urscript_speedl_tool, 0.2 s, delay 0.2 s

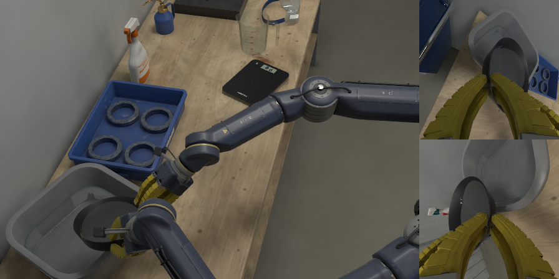R -244 1333 1054, -71 63 -31, 56 78 29, 4. L -291 1299 924, -50 79 35, -17 -49 86, 3. Camera 1554, -3 71 70, 100 5 0

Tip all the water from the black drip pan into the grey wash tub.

speedl(in_tool([-0.008, -0.021, 0.011, 0.09, -0.13, 0.37]), a=5) # right
rq_move(255) # right
speedl(in_tool([0.046, 0.035, -0.026, 0.31, -0.06, 0.26]), a=5) # left
rq_move(255) # left
